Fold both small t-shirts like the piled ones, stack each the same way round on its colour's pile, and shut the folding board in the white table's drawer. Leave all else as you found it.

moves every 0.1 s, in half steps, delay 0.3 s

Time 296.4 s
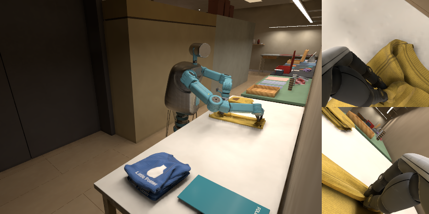C520 R685644578528591530562459567000t515539625i522548625m505547626e588603554 L620640605525591532555459573000t515463625i522450626m503454623e644585674

hold
R499500499
R496500496
R496502493 L499502499
R494502492
R494500492 L499500499
R493500490 L499500499
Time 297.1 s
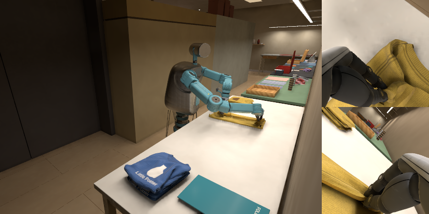C520 R684644577528591530563459567000t515539625i522548625m505547626e588603553 L620640605525591532555459573000t515463625i522450626m503454623e644585674

R494500492
R497500494 L500500497
hold
L500500500
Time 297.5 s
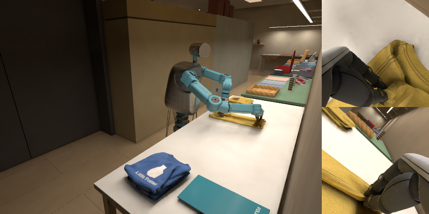C520 R683644575528591530563459567000t515539625i522548625m505547626e587603553 L620640605525591532555459573000t515463625i522450626m503454623e644586674

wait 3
Rt504534484i497480490m500490494 Lt504465484i497523489m502506497
Rt503520491i498492496m500500497 Lt502479491i498510495m501498500
Rt501497498i500513502m499511499 Lt501502498i500490501m501484502
Rt500484499i500521500m499521500 Lt500515500i500481500m500478503
